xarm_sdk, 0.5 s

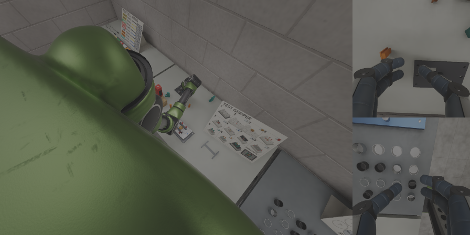R 251 -689 221, 0 0 -100, -99 -17 0, 30, tips 0 -24 146, 12 23 146, -12 23 146. L 528 448 106, -1 -1 -100, 4 100 -1, 23, tips 0 20 146, 12 -20 147, -12 -20 146. Base. Camera 75 46 930, 28 33 -90, 75 -66 0
right.set_servo_cartesian([251.0, -689.1, 220.9, 179.7, 0.1, -80.3])
right.set_gripper_position(200)
right.move_thumb(0.0, -24.1, 145.7)
right.move_index(11.5, 22.8, 146.4)
right.move_middle(-11.5, 22.8, 146.4)
left.set_servo_cartesian([528.3, 447.9, 105.5, -179.3, -0.3, 177.6])
left.set_gripper_position(155)
left.move_thumb(0.0, 20.4, 145.6)
left.move_index(11.5, -19.7, 146.9)
left.move_middle(-11.5, -19.5, 146.4)
base.move(0.0, 0.0, 0.0)

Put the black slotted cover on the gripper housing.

right.set_servo_cartesian([250.4, -689.4, 220.9, 179.8, 0.1, -80.3])
right.set_gripper_position(205)
right.move_thumb(0.0, -24.3, 145.8)
right.move_index(11.5, 23.4, 146.9)
right.move_middle(-11.5, 23.4, 146.9)
left.set_servo_cartesian([534.6, 454.9, 101.0, -179.9, 0.2, 177.9])
left.set_gripper_position(157)
left.move_thumb(0.0, 21.1, 145.6)
left.move_index(11.5, -19.8, 146.9)
left.move_middle(-11.5, -19.9, 146.3)
base.move(-0.1, 0.0, 0.0)
